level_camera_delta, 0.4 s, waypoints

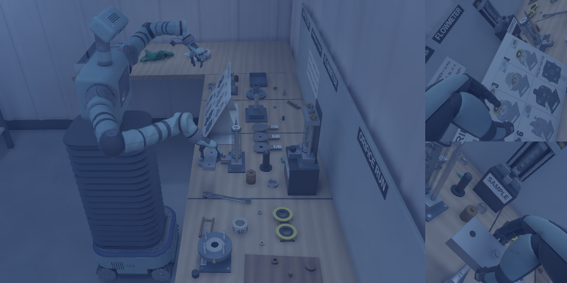R -50 971 1303, 0 100 0, 99 0 -10, 44, tips 13 11 105, 20 68 105, 5 68 105. L -112 831 1921, 0 100 0, -85 0 53, 17, tips 12 -19 104, 12 -59 105, 6 -37 62. Base. Camera 1148, -2 56 83, 100 4 0

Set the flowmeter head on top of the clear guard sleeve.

R562439620500496500485t503534490i499482497m500482495 L500500500500500500499t500500500i500500500m500500500 B500500500
